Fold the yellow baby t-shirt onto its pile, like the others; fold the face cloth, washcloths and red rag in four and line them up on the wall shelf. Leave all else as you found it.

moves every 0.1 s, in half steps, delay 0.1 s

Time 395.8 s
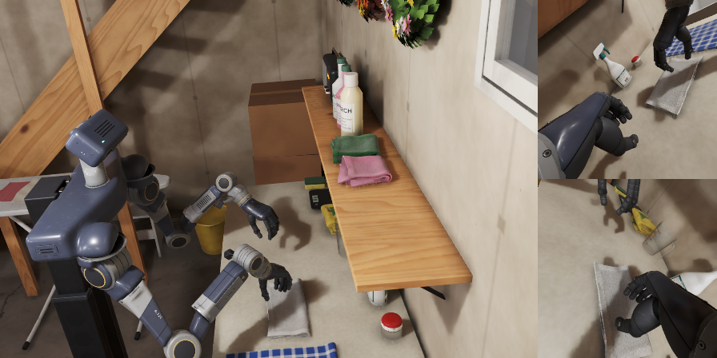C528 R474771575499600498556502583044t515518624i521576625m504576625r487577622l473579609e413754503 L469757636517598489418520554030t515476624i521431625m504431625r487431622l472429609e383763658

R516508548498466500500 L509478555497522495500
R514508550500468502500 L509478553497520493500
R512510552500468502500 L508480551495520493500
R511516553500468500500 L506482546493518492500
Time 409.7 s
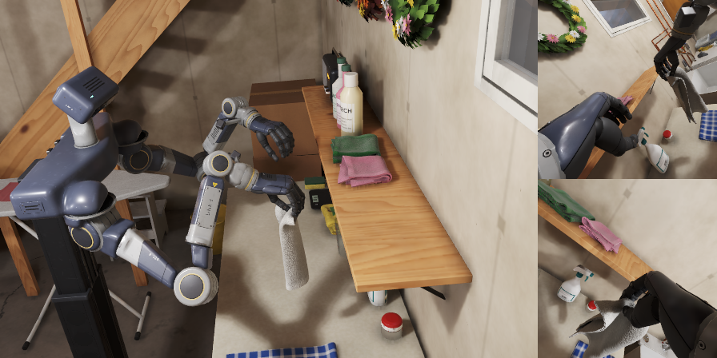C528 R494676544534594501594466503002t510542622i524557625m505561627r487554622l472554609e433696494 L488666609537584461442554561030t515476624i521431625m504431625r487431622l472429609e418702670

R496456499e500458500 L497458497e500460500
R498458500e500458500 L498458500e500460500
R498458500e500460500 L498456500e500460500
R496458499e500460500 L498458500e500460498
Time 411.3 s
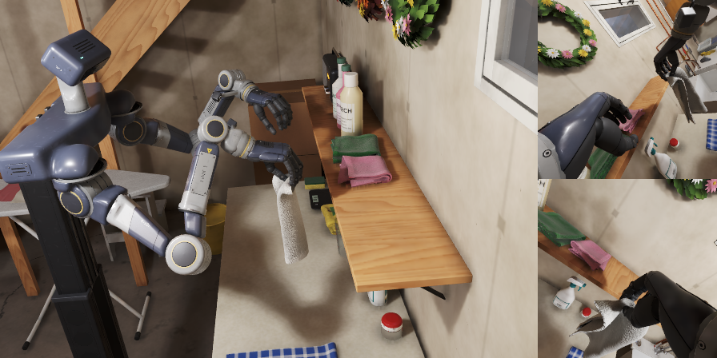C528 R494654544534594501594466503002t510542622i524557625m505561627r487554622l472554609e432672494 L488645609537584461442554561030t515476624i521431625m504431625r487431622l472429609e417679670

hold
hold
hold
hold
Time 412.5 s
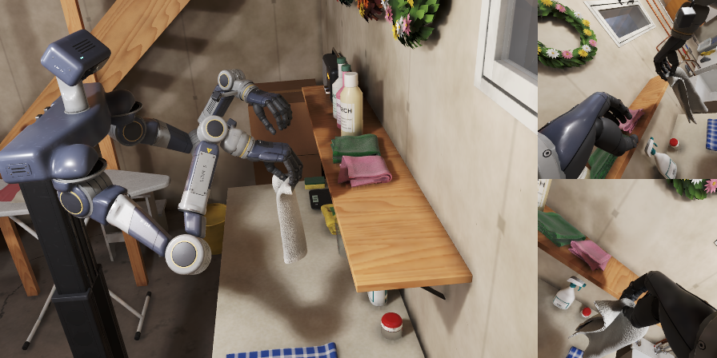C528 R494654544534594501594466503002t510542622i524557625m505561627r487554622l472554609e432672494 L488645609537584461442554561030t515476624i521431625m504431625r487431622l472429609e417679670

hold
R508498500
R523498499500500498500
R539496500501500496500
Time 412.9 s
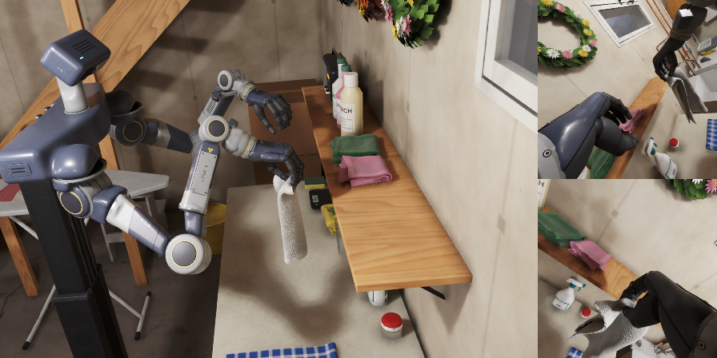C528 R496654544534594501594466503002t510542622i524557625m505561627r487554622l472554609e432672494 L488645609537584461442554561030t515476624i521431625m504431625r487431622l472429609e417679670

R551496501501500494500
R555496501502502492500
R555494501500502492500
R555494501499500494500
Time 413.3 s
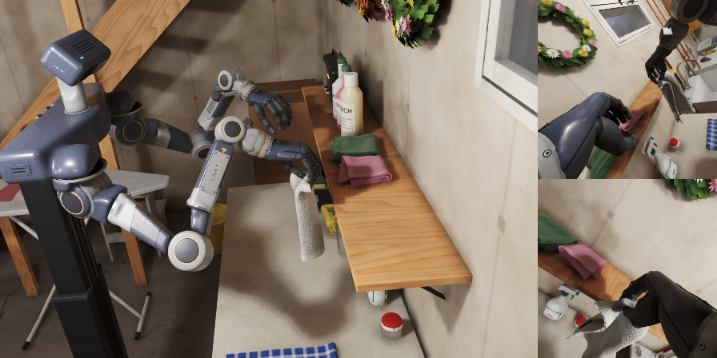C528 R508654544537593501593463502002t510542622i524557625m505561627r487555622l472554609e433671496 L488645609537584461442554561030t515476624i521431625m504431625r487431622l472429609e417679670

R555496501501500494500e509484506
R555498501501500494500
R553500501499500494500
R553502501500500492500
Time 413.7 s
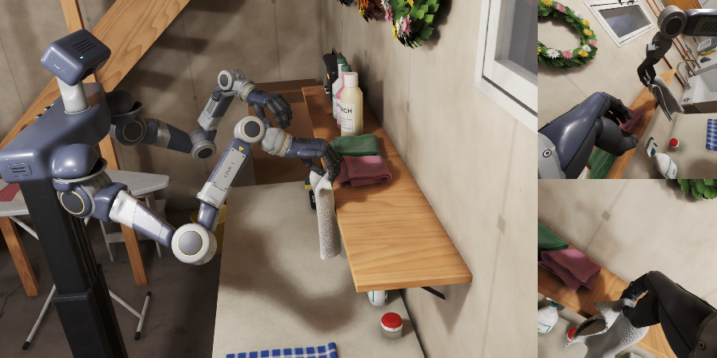C528 R519653544540592501592460502002t510542622i524557625m505561627r487555622l472554609e435668498 L488645609537584461442554561030t515476624i521431625m504431625r487431622l472429609e417679670

R555504501502500492500
R555504501501500494500
R555504500501502494500
R553502501500502492500
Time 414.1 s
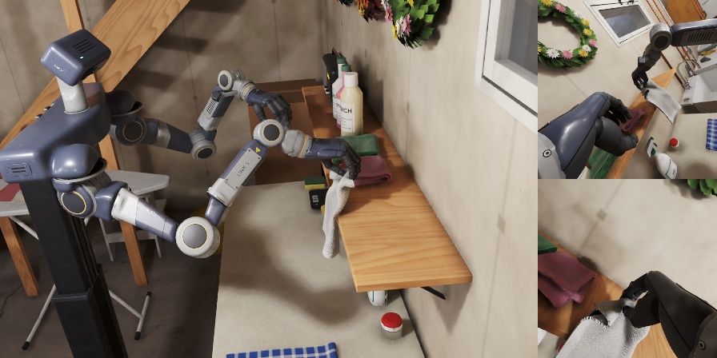C528 R534654545544590501590456502002t510542622i524557625m505561627r487555622l472554609e437666501 L488645609537584461442554561030t515476624i521431625m504431625r487431622l472429609e417679670

R553498501500500490500
R553496501501500488500
R551496501501500488500
R543498501l500499500
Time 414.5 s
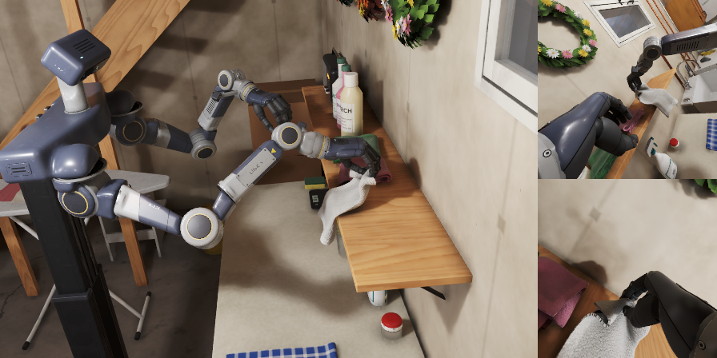C528 R546654545550587501587450502001t510543622i524557625m505561627r487555622l472554609e440663506 L488645609537584461442554561030t515476624i521431625m504431625r487431622l472429609e417679670

R529496498501500494500
R513498499
hold
hold
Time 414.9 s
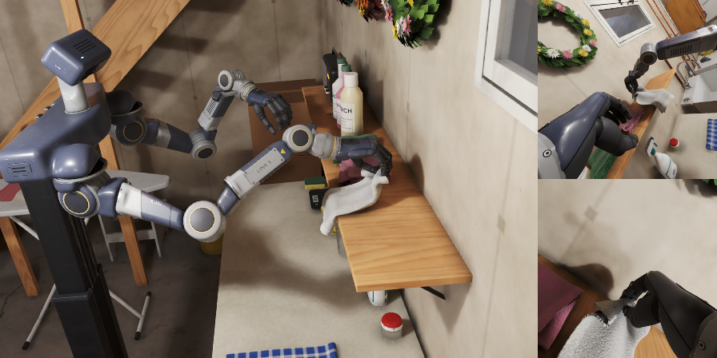C528 R552654545553585502585447502001t510543622i524557625m505561627r487555622l472553609e441660509 L488645609537584461442554561030t515476624i521431625m504431625r487431622l472429609e417679670

hold
hold
hold
hold
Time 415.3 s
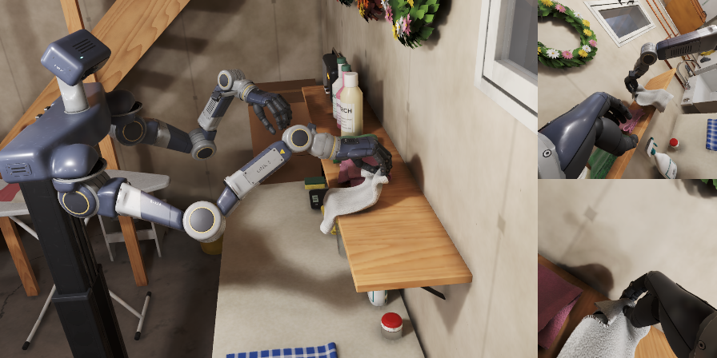C528 R552654545553585502585447502001t510543622i524557625m505561627r487555622l472553609e441660509 L488645609537584461442554561030t515476624i521431625m504431625r487431622l472429609e417679670

hold
hold
hold
hold
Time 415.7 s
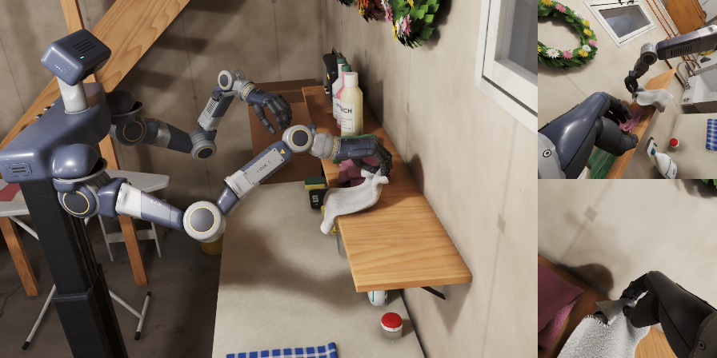C528 R552654545553585502585447502001t510543622i524557625m505561627r487555622l472553609e441660509 L488645609537584461442554561030t515476624i521431625m504431625r487431622l472429609e417679670

hold
hold
hold
hold
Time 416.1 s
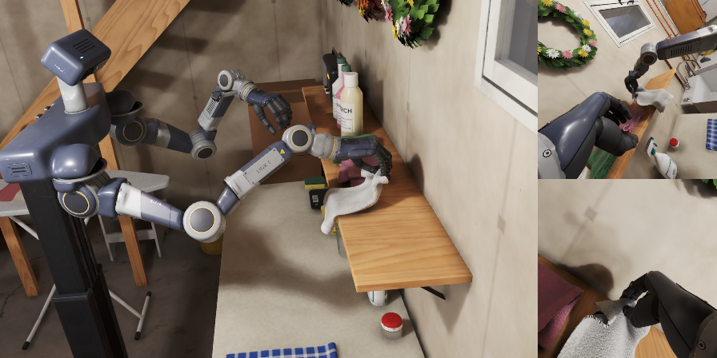C528 R552654545553585502585447502001t510543622i524557625m505561627r487555622l472553609e441660509 L488645609537584461442554561030t515476624i521431625m504431625r487431622l472429609e417679670

hold
hold
R502494500500500498500
R508490500499500496500
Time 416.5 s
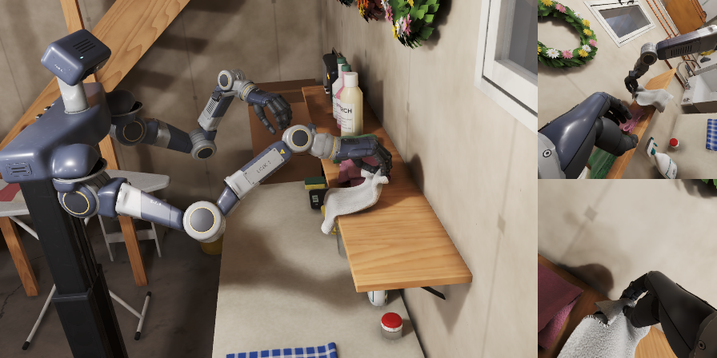C528 R552654545553585502585447502001t510543622i524557625m505561627r487555622l472553609e441660509 L488645609537584461442554561030t515476624i521431625m504431625r487431622l472429609e417679670

R516488501499500494500t509528486
R520486502500500492500
R522484503502502492500i496482492
R522482501502502492500
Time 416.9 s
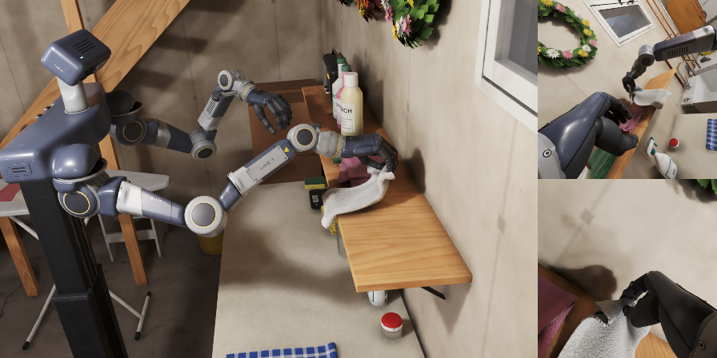C528 R557652546556583501583444502001t510543622i524557625m505562627r487555622l472553609e442658511 L488645609537584461442554561030t515476624i521431625m504431625r487431622l472429609e417679670

R520480502500500492500
R516480499499500494500
R515476499499500494500m500485493
R514476501500500492500r500496499
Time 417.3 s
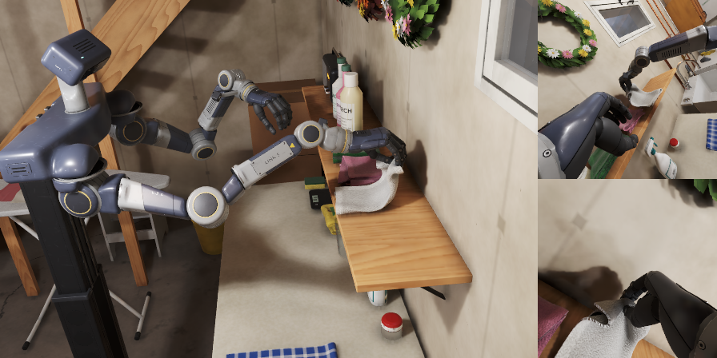C528 R562648546560580501580440502001t510543622i523557625m505562627r487555622l472553609e443654514 L488645609537584461442554561030t515476624i521431625m504431625r487431622l472429609e417679670

R515474499502500492500
R515476499501500494500
R510478500501500494500
R504486499
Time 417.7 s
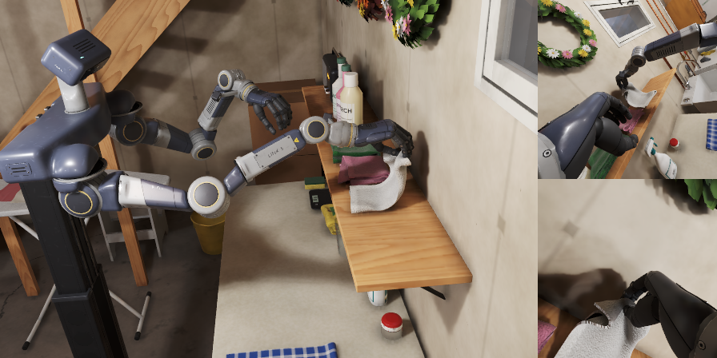C528 R566643546564577502577436502001t510543622i523558625m504562627r487555623l472553609e444649517 L488645609537584461442554561030t515476624i521431625m504431625r487431622l472429609e417679670

R500492498
R496496499
hold
hold
hold
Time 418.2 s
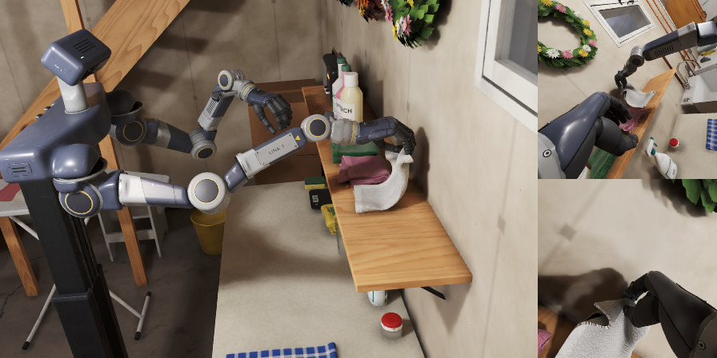C528 R567641546564577502577436502001t510543622i523558626m504562627r487555623l472553609e445647519 L488645609537584461442554561030t515476624i521431625m504431625r487431622l472429609e417679670

hold
hold
R494498499
hold
R495498497
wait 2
R497506497
R497514497498502498500
R497522497
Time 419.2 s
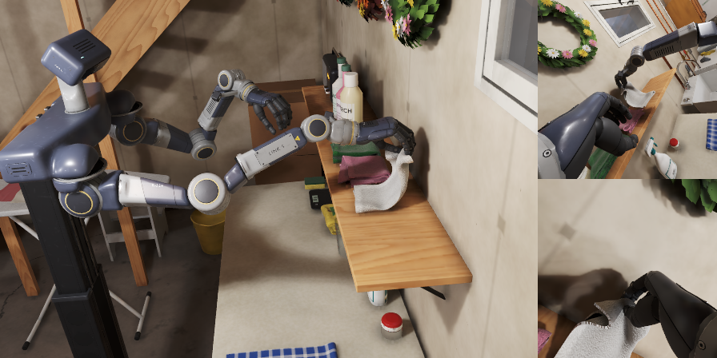C528 R567642546564577502576436502001t510543622i523558626m504562627r487555623l472553609e445647518 L488645609537584461442554561030t515476624i521431625m504431625r487431622l472429609e417679670

R498528498500502498500
R499530496500502498500e498510498
R497532495500502498500
R489528494500502500500
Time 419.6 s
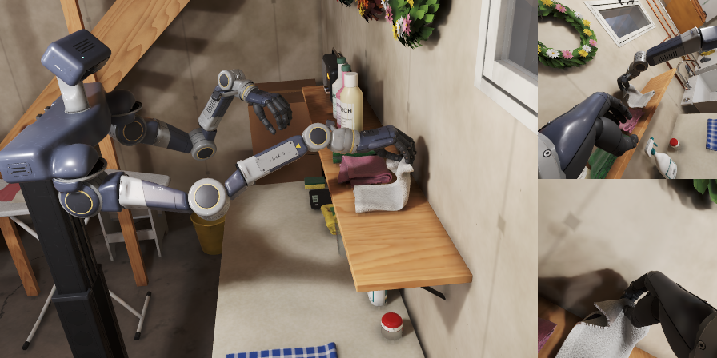C528 R568648546565576500576435501001t510543622i523558625m504562627r487555623l472553609e444651518 L488645609537584461442554561030t515476624i521431625m504431625r487431622l472429609e417679670

R483528494500502502500
R478524495500504502500
R474522497502504502500
R470516498501502504500
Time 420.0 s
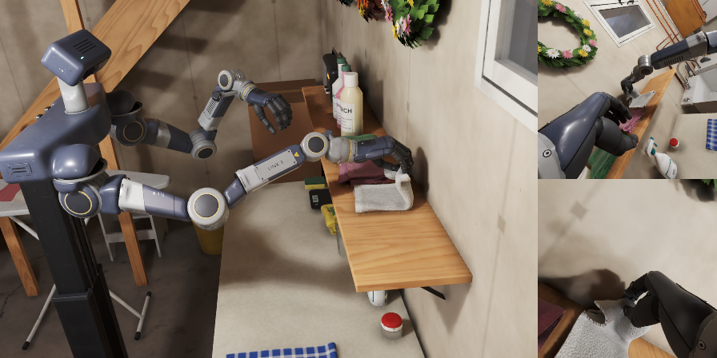C528 R566653545565576499576435500001t509543622i523557625m504562627r487555623l472553609e443656515 L488645609537584461442554561030t515476624i521431625m504431625r487431622l472429609e417679670

R468514497
R468514497499502504500
R468514497
R467514499502502502500
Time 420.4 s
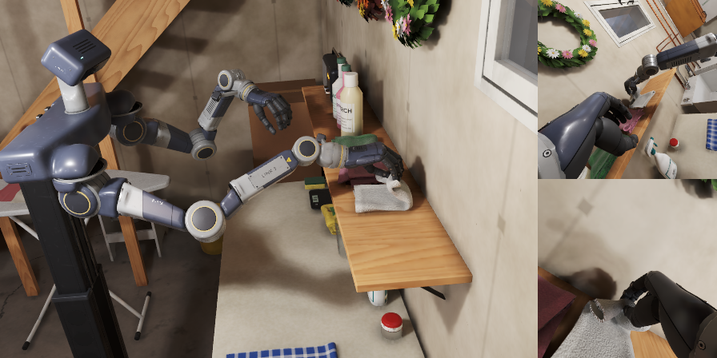C528 R559658545562578498578438498001t509543622i523557625m504562627r487555623l472553609e441662511 L488645609537584461442554561030t515476624i521431625m504431625r487431622l472429609e417679670

R468518497502502502500
R470516498500502502500
R471516500500502502500
R476514499
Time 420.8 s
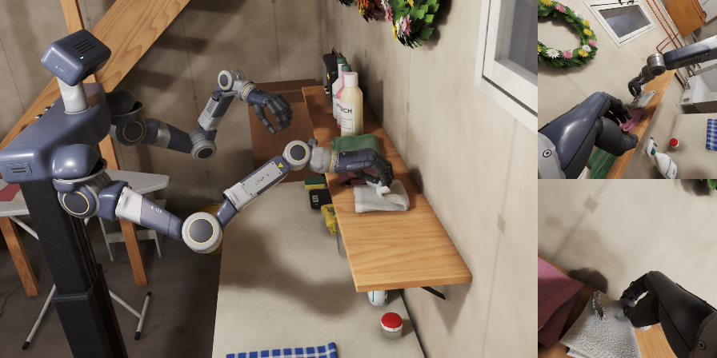C528 R553662545561579497579439497001t509543622i523557625m504562627r487555623l472553609e438668508 L488645609537584461442554561030t515476624i521431625m504431625r487431622l472429609e417679670

R482510498
R490504500e499500496
hold
hold
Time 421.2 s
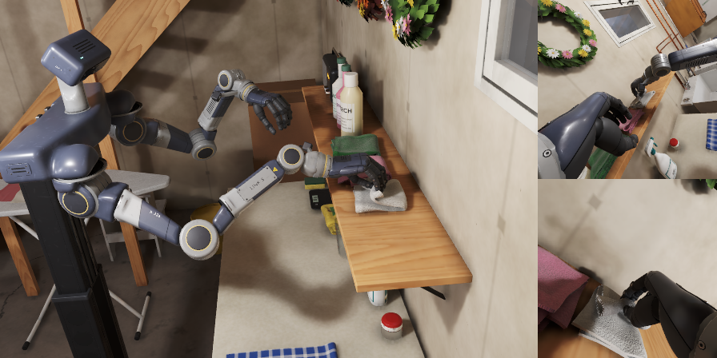C528 R550664545561579497579439497001t509543622i523557625m504562627r487555623l472553609e437671507 L488645609537584461442554561030t515476624i521431625m504431625r487431622l472429609e417679670

hold
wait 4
R494498499
R490500500500502502500
R488500499
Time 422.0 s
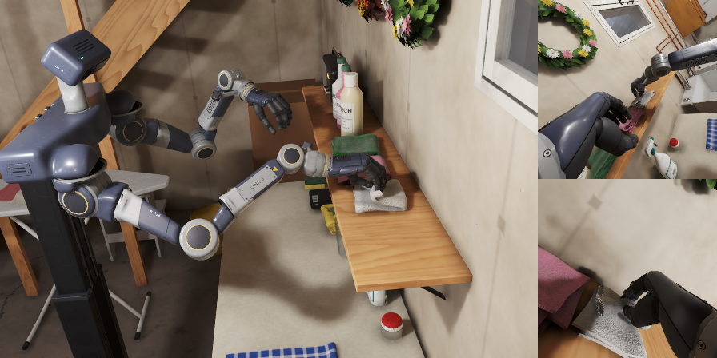C528 R550664545561579497579439497001t509543622i523557625m504562627r487555623l472553609e437671507 L488645609537584461442554561030t515476624i521431625m504431625r487431622l472429609e417679670

R488500499
R490498498t508519492i497487495m500489495r501499499l500503500
R492496498t507503499i498496498m500494497r501503499l500506500
R494496499t506486502i499508500m500504498r501510499l500511500
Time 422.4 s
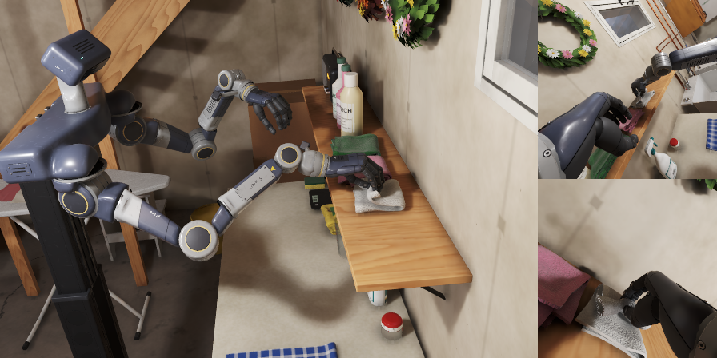C528 R548664545560580496580440496002t509543622i522557625m504562627r487555623l472554609e436672506 L488645609537584461442554561030t515476624i521431625m504431625r487431622l472429609e417679670

R494496499t506490503i499503500m501499498r500505499l500506500
R494494499t505483502i499511500m501508499r500509499l501509500
R494494499t502489501m500507500r500508500l500508500
R494494499t500493500i500506500l500508500
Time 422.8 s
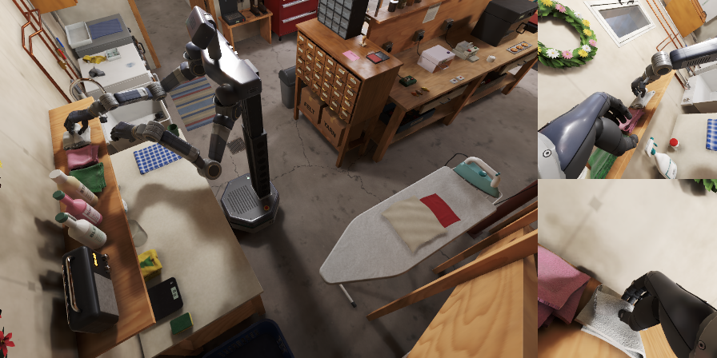C556 R246739487445580475427440466015t515532624i521562625m504562625r488562622l472563609e327747573 L329720458449584517580554472030t515476624i521431625m504431625r487431622l472429609e420754436

R505494504t499499499
hold
hold
hold
